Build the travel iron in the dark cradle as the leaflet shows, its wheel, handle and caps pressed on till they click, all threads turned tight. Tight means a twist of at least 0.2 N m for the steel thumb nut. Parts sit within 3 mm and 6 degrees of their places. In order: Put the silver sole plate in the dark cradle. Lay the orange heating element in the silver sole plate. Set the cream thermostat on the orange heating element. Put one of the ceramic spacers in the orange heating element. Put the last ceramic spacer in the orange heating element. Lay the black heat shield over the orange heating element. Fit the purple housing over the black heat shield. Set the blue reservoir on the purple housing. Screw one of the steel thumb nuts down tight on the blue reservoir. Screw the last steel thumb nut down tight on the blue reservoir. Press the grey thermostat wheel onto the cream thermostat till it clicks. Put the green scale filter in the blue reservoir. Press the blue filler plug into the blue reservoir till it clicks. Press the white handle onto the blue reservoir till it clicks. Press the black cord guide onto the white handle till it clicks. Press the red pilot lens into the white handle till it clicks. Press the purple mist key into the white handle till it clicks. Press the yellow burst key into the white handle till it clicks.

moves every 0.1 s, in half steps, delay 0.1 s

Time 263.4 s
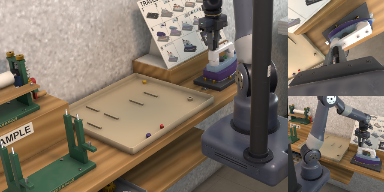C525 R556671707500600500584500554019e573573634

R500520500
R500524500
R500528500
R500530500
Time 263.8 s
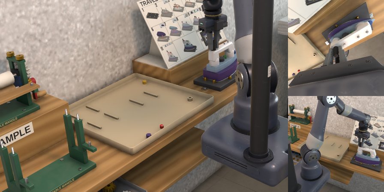C525 R557671707500600501584500554019e573573635

R500528500497500500500
hold
hold
R501518499
R501512499
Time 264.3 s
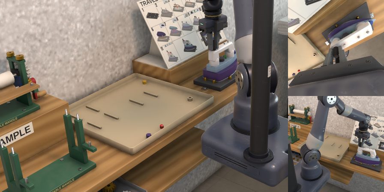C525 R556671707500600500584500554019e573573635

R501504499
R500498497
hold
R500496497
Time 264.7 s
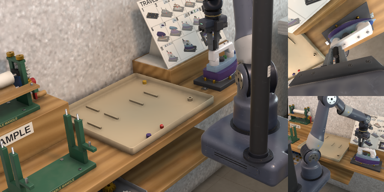C525 R556671707500600500584500554019e573573634

hold
hold
R500496497500500500513
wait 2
R500500500
